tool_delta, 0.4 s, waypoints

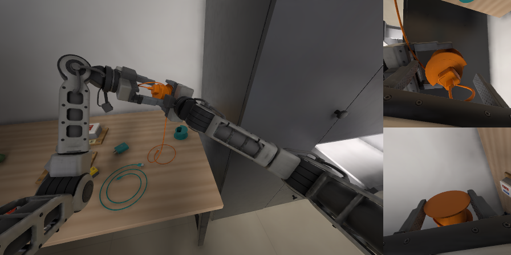R -94 209 458, -55 6 83, -34 89 -30, 78. L -123 191 437, 76 46 47, -42 -22 88, 110. Base. Head 0 38. Camera 629, 0 62 78, 100 0 0

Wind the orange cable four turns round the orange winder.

R501501500466500500490 L500500499500500604500 B500500500 E501500
